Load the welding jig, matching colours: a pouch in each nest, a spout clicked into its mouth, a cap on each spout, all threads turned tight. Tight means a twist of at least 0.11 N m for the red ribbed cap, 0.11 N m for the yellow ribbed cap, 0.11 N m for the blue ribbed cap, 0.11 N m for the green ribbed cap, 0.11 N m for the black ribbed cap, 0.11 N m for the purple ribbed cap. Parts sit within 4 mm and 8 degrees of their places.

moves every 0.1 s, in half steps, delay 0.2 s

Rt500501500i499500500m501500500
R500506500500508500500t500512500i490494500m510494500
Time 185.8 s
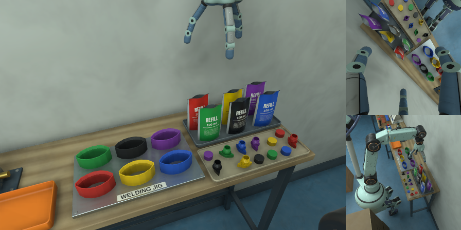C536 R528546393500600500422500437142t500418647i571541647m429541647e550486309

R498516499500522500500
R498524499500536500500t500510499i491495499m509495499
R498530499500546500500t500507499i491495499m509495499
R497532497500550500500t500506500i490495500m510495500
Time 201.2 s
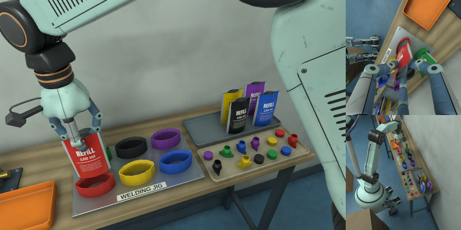C536 R446581343501600501469499595024t500481646i518510645m482510645e522496308

R500500500
R500500500t500506497i498497499
hold
hold
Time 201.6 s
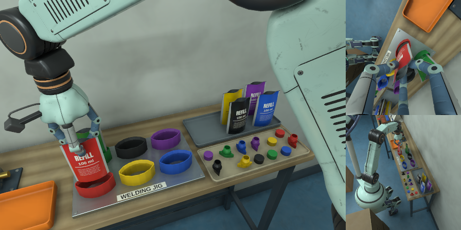C536 R445583342500600500469500595024t500481646i518510645m482510645e521496309

hold
R499508502496500499500
R497516503494502498500
R499522502
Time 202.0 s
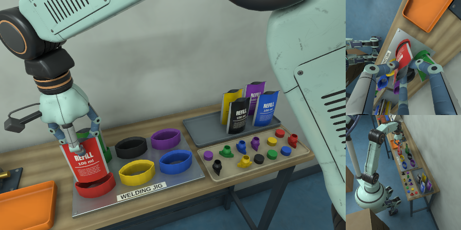C536 R445583342500600500469500595024t500481646i518510645m482510645e521496309

R500528500
R501540498
R502546501
R502538501
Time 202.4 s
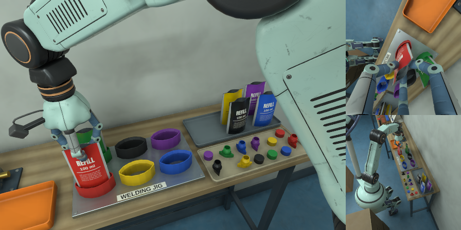C536 R445588343501600498470503595024t500481646i518510645m482510645e519498310

R500524500
hold
R500502500
hold
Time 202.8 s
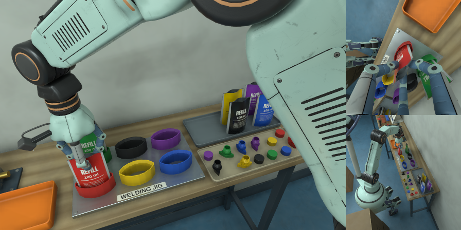C536 R445596343501600498470503595024t500481646i518510645m482510645e517499311

hold
R500502500t500503499i499498500m501498500
Rt500499500i499500500m501500500
R500500500t500498500i502501500m498501500
R500496500t500496500i504502500m496502500
R500476500t500488500i511506500m489506500
R505456504t500487500i511506501m489506501
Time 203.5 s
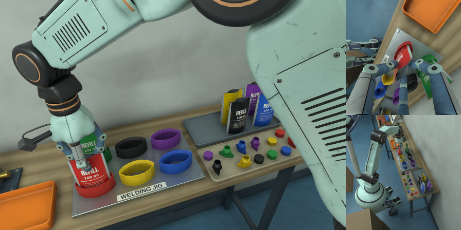C536 R445596343501600498470503595027t500479646i519511645m481511645e517500311

R524454513i507504501
R547460525i503502501
R571474538500498500500
R585486545i501501500
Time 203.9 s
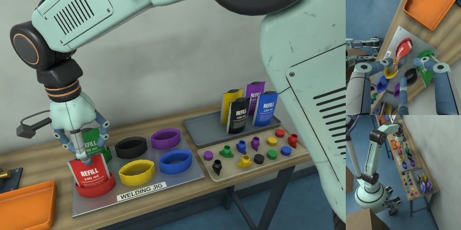C536 R448587345501600498470502595052t500466646i529516646m471517646e520497310

R594492550500498500500
R596494551
R591496550501498498500
R593498549501496498500
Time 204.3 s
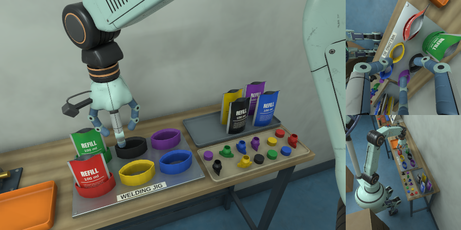C536 R465584353500600498469502595053t500465646i530517646m470517646e532491309

R593498549
R596496551501498498500
R594496550501498498500
R594496550501498498500
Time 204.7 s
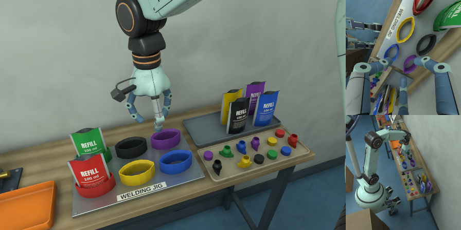C536 R487584365500600498467502594054t500465646i530517646m470517646e541488308

R596498551501498498500
R594496553501498498500
R593496552501498498500
R594496550501496498500
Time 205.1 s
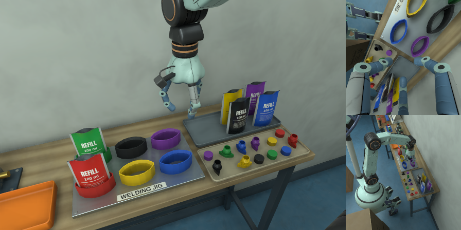C536 R508583376500600499465501594054t500465646i530517646m470517646e546486307

R594498550
R593498552501498498500
R593498552501498498500
R590498549501498498500
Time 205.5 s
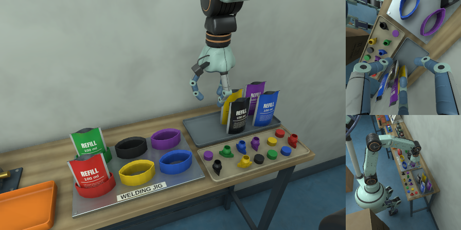C536 R529582387500600499463501593054t500465646i530517646m470517646e549486310

R580500543501498498500
R560506531501498498500
R534520516
R513530506
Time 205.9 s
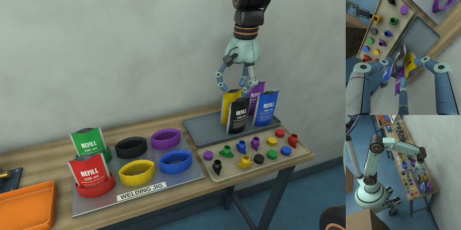C536 R545582396500600499462501592054t500465646i530517646m470517646e552488316

R502522501
hold
hold
hold
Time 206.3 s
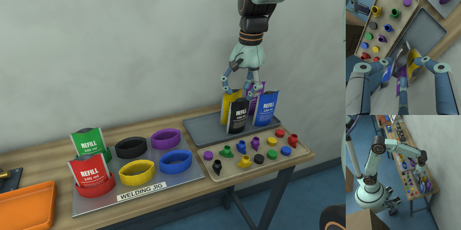C536 R550587398500600500461500592054t500465646i530517646m470517646e552490319

hold
R497520500t500504500i496498500m504498500
R497540500
R500546500i496498500m504498500
R501538498t500504500i496498500m504498500
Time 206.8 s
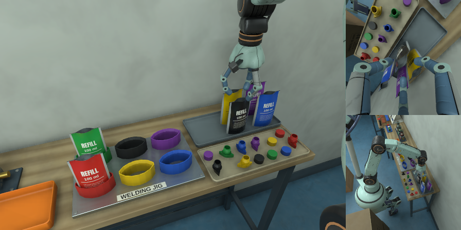C536 R550587398500600500461500592053t500465646i530517646m470517646e552490320

R500526500i496498500m504498500
R500516500t500504500i496498500m504498500
Rt500504500i496497500m504498500
Ri496497500m504498500
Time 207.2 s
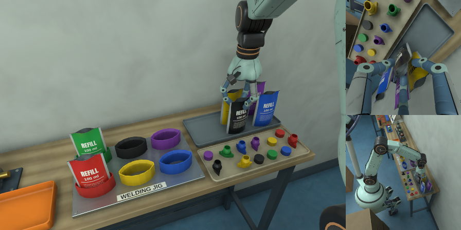C536 R549596398500600500461500592041t500471646i524514646m476514646e552491323

Rt500504500i496497500m504498500
Ri496498500m504498500
Rt500504500i496498500m504498500
Rt500499500i499499500m500499500
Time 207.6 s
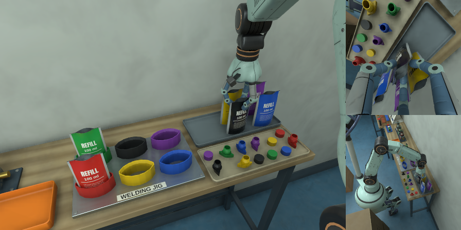C536 R549597398500600500461500592031t500476646i520511646m480512646e552492323

Rt500503499i496497498m504497498
Rt500505498i494496497m506496497
hold
Rt500506498i495496498
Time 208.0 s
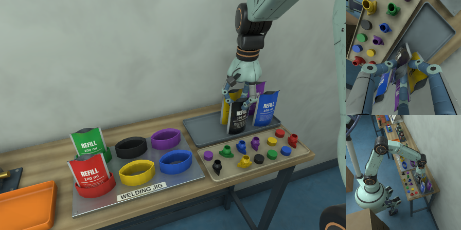C536 R549597398500600500461500592027t500476646i517510646m483510646e552492323

R500498500i497496498m503496498
R498480499t500506498
R493462499i498496499
R470462492500502500500
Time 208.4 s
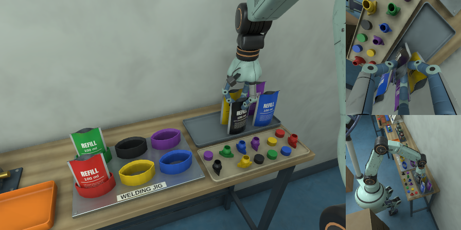C536 R549597398500600500461500592023t500477646i515509645m484510645e552492323

R444470486
R418474479500502500500m502495499
R406476474
R400476472500502500500
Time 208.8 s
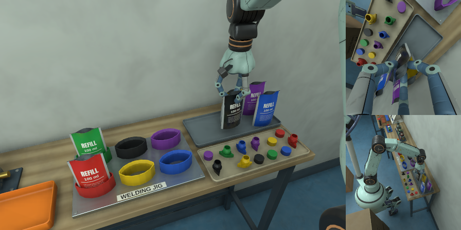C536 R541589396500600500462500593023t500478646i515509646m485510645e551490319

R397476472499504502500
R398478475
R399482473500502503500
R397486472502502501500t500506498i499496499
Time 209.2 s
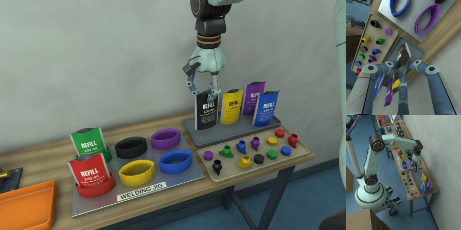C536 R522584390501600500464500593022t500478646i515509646m484509646e546489315

R396490471500502500500
R395494472499504502500
R396496473
R396498473499502502500
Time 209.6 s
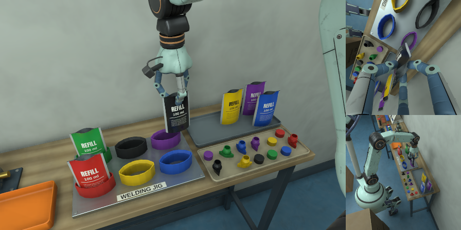C536 R499581384501600500466500594022t500478646i515508646m484509646e541490315

R397496472499502502500
R404498473
R416500478502502501500
R444510486
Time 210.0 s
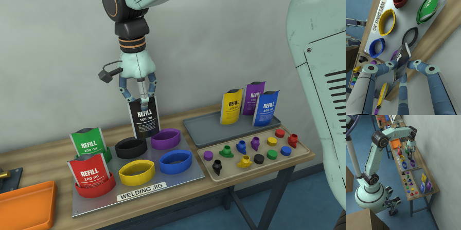C536 R474580378501600500468500595022t500478646i515508646m484509646e532494317

R474520493499502502500
R494514498
R500506500
R500500500
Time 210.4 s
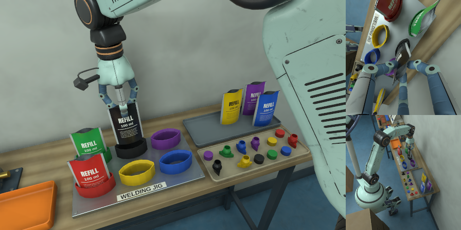C536 R464582375501600500469500595022t500479646i515508646m484509646e526498319

hold
hold
Ri500497499m501496499
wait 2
R502506501500504503500
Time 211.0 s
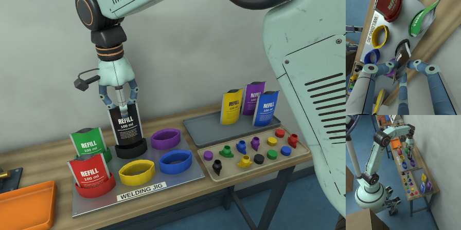C536 R464583375500600500469500595022t500479646i515508646m484508646e526498319

R502512501502508504500
R503520500
R501528498
R500540500
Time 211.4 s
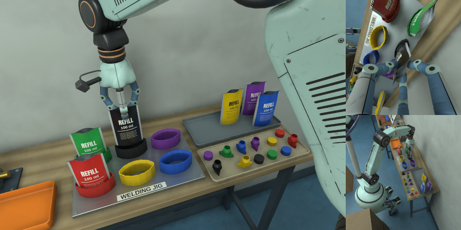C536 R464584375498600500473499596022t500479646i515508645m484508646e526498319

R500546500
R500538500
R500524500
hold
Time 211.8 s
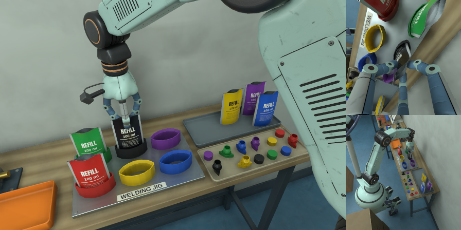C536 R464593375498600500473499596022t500479646i515508645m484508646e525499320

R500504500
hold
hold
Rt500504498i500498500m501498499
R500502500t500501500i500499500m500499500
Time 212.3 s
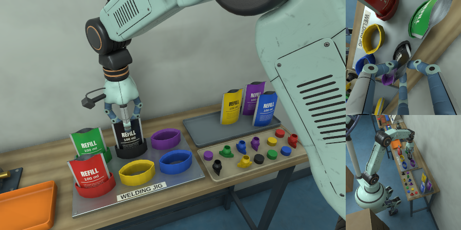C536 R464595375498600500473499596022t500479646i515508645m484508646e524500321

R500500500t500499500i501501500m499501500
R500496500t500497500i503502500m497502500
R500476500t500495500i505503500m495502500
R506458502t500486500i513508501m487507501
R529456512t500489500i512507501m488507501
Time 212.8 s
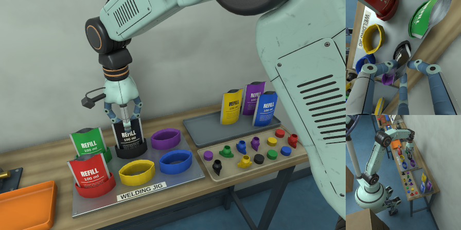C536 R464595375498600500473499596025t500477646i516509646m483509646e524500321

R556466524t500494500
R580478535500498500500i504503500m496503500
R595488543498496499500
R601492545498496499500
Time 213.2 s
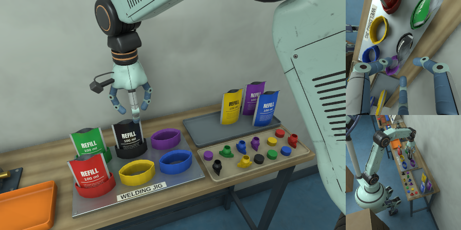C536 R472586379498600501472499596052t500465646i529516647m471516647e529496319

R603494547501496498500
R604494545501496498500
R602496544500496497500
R602494544500494497500
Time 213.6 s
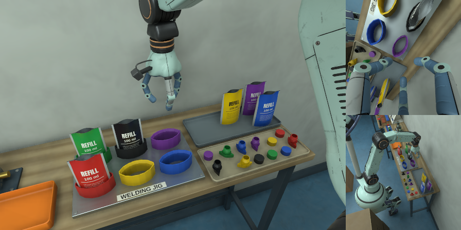C536 R495584389498600500469499595054t500465646i530517646m470517647e537493319

R604494545
R604494545501496498500
R604496545501496498500
R601496545500496497500
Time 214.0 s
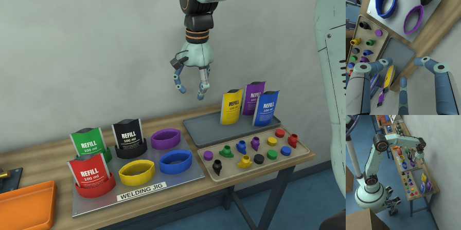C536 R514583397499600500466500594054t500465646i530517646m470517647e544492321

R601496545500496497500
R588498539500496497500
R572504530501496498500
R539518516
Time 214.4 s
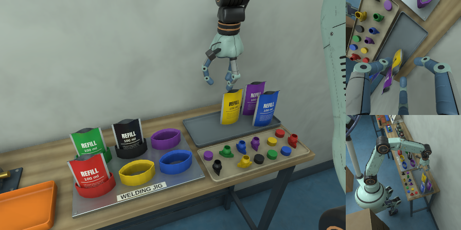C536 R536582407499600500463500593054t500465646i530517646m470517647e549493325

R513530506
R502522501
R500508500
hold
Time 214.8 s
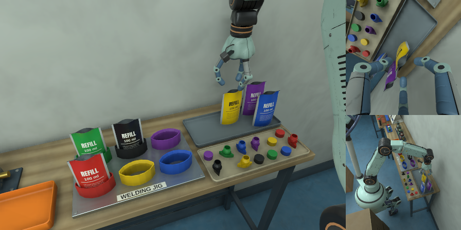C536 R546586411500600500461500592054t500465646i530517646m470517647e551495329

hold
hold
R500520500t500504500i496498500m504498500
R500540500
R500546500t500504500i496498500m504498500
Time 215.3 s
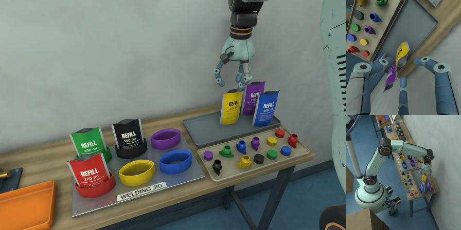C536 R546587411500600500462500592054t500465646i530517646m470517647e551495329

R500538500t500504500i496498500m504498500
R500526500t500504500i496498500m504498500
R500514500t500504500i496497500m504498500
R500506500t500504500i496497500m504497500
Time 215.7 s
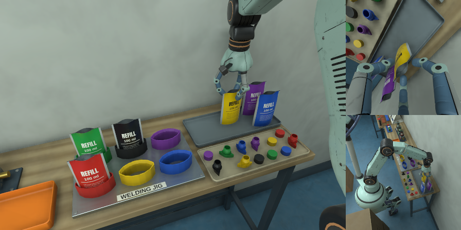C536 R546595411500600500462500592044t500470646i526515646m474515647e551497332

Rt500504500i496497500m504497500
Rt500504500i496498500m504497500
Rt500504500i496498500m504498500
Rt500499500i496498500m505498500
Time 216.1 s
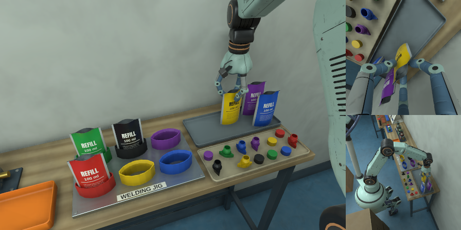C536 R546597411500600500462500592032t500476646i520512646m479512647e551497333

Rt500502499i497498499m503498499
Rt500506498i494496497m506496497
Rm504497497
Rt500507498i495496498m504496498
